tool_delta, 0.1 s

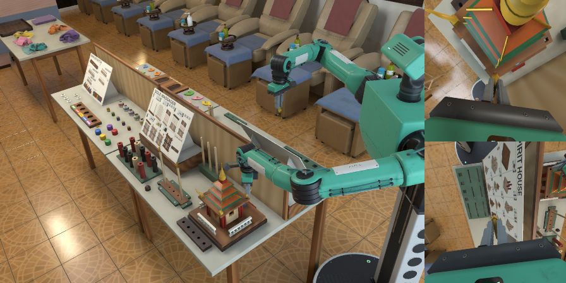R 254 884 1546, 0 100 0, -76 0 -65, 8. L 84 1142 1252, 0 100 0, 14 0 99, 8. Base. Camera 2166, -4 57 82, 100 7 0

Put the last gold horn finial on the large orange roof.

R500500500500500500492 L500498510500500500492 B500500500
